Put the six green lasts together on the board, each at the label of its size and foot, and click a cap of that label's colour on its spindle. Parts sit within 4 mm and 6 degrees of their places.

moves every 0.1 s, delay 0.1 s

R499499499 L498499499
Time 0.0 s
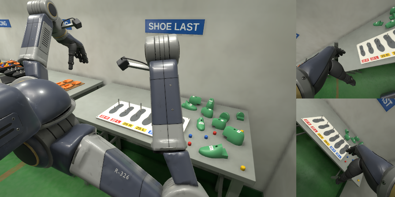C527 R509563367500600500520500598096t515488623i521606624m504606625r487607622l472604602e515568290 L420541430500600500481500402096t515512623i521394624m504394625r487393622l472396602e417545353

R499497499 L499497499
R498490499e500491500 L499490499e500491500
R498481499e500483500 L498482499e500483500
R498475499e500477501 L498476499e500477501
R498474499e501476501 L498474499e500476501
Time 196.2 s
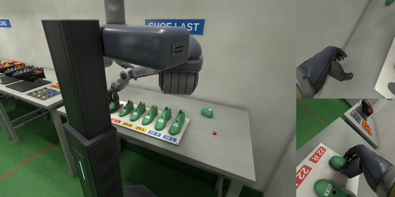C527 R443617475500600500411500545035t515522624i521572625m504572626r488568622l472568609e535541436 L467594524500600500412500452060t515491625i521416625m504416625r488415622l472413609e379539471

hold
R500500498
R500501499
R500503499
R500504499
R500504499
R500504498
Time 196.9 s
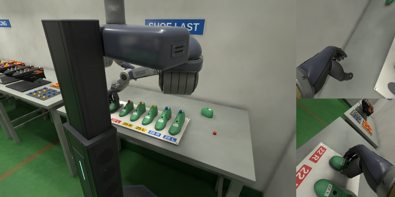C527 R443619475500600500411500545035t515522624i521572625m504572626r488568622l472568609e535542436 L467594524500600500412500452060t515491625i521416625m504416625r488415622l472413609e379539471

R500504498
R500505498
R500505498
R500504499
R500504499
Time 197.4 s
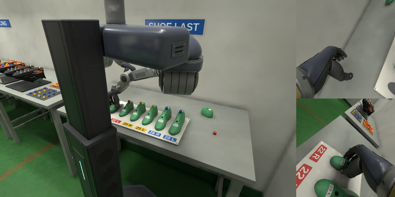C527 R443622475500600500411500545035t515522624i521572625m504572626r488568622l472568609e535544436 L467594524500600500412500452060t515491625i521416625m504416625r488415622l472413609e379539471

R500504498
R500504498
R500504499
R500503499t500528491m500489496r500499500
hold
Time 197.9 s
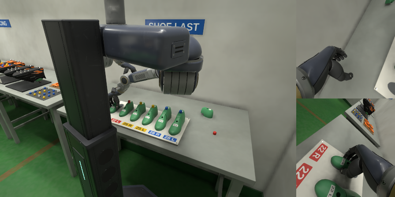C527 R443624475500600500411500545035t515522624i521572625m504572626r488567621l472568609e534546436 L467594524500600500412500452060t515491625i521416625m504416625r488415622l472413609e379539471

hold
Le501509500
Rt500529491i500483496 Le502527498
Le505540497
Le509544497
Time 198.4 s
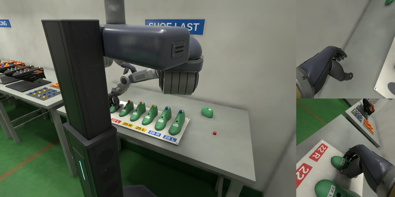C527 R443624475500600501411499545035t515521624i521571625m504571626r488567621l472568609e534546436 L467594524500600500412500452060t515491625i521416625m504416625r488415622l472413609e379544470

Le512543497
Le516541497
Le519540497
Le521538498
Rt500528492i499485496 Le523535498
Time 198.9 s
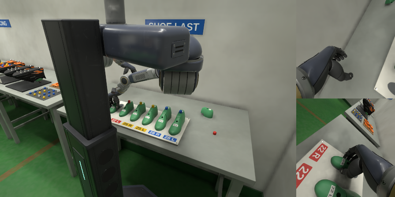C527 R443624475500600501411499545035t515521624i521571626m504571626r488567621l472568609e534546436 L467594524500600500412500452060t515491625i521416625m504416625r488415622l472413609e386568468

Rr500500501 Le526533498
Rt500527492 Le527530498
Le528527499
Le529524499
Le530522499
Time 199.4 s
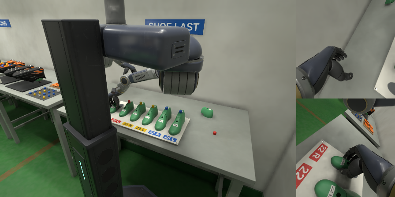C527 R443624475500600501411499545035t515521624i521571626m504571626r488567621l472568609e534546436 L467594524500600500412500452060t515491625i521416625m504416625r488415622l472413609e400585467

Rt500526493i500486497m501491497r500499500 Le529519499
Rt500512498i500494499m500496499 L492499502501497500500e518512498
Rt500499500i500501500m500501500r500501500 L479499508501493500500e503505495
R500500498t500498500i500502500m500502500r500502500l500502500 L464499514500486500500e494501492
R500499498t500498500i500503500m500503500r500504500l500504500 L452499519500479500500e491499490
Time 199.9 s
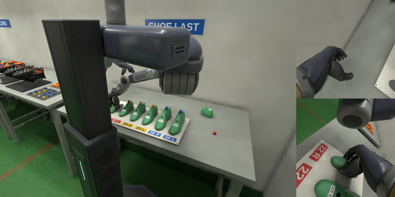C527 R443624475500600501411499545038t515519625i521573626m504572626r488567621l472568609e534546436 L461594527500600501416500446060t515491625i521416625m504416625r488415622l472413609e411594466

R501492498t500497500i500504500m500504500r500505500l500505500 L446499521500476501500e490499491
R501482498t500492500i500508500m500508500r500513500l501512500e502488501 L445499522500475501500e490498493
R501468499t500493500e504480501 L453498519500479500500e491497496
R502457499t500500499i500500499m500500499r500504500l500505500e507475500 L464498514501484500500e493497498
R516458497500506500500t500500499i500500499m500500499r500502500l499504500e518470496 L476499509501491501500
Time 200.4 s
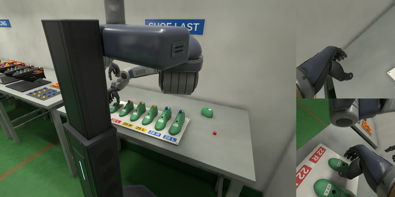C527 R443617475500600500411500545053t515513625i521580626m504580626r488579621l473580610e536540436 L435594537500600500443500418060t515491625i521416625m504416625r488415622l472413609e406593461

R535467495500513500500t500501500e530468491 L485499505500496501500
R551479494500518500500i500502500e538469485 L493499501
R558490493499521500500e538472481 L498499499
R560497492499522500500 L500499499
R559499492500522500500
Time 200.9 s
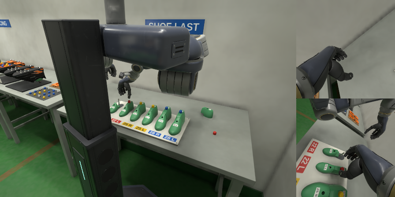C527 R467602474500600500428500569052t515513624i521580625m504580625r488581621l472583610e553523430 L427594540499600500451500413060t515491625i521416625m504416625r488415622l472413609e404592461

R559499493500522500500e534488474
R560500493499523499500e532492473
R560500493499523499500e531495471
R560500493500522500500e529496469
R560500493500522500500e526496468
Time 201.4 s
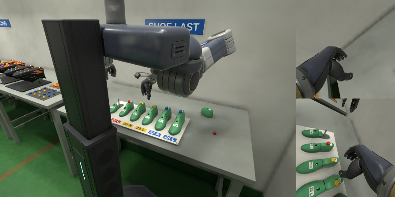C527 R500601471500600500463500593052t515513624i521581625m504580625r488581621l472583610e572518416 L427594540499600500451500413060t515491625i521416625m504416625r488415622l472413609e404592461

R560500493500522500500e524497467
R560500493500522499500e520496468
R560499493500522499500e518498468
R560500493500522500500e515498469
R560500493500523500500e512498472
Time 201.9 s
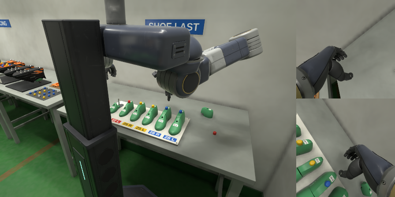C527 R534601469500600500505500600052t515513624i521581625m504580625r488581621l472583610e586516397 L427594540499600500451500413060t515491625i521416625m504416625r488415622l472413609e404592461

R561500493500523499500e509498475
R560499493500522500500e507497476
R560499493500522500500e506498478
R560500493500522500500e505500482
R559504493500522500500e504503487
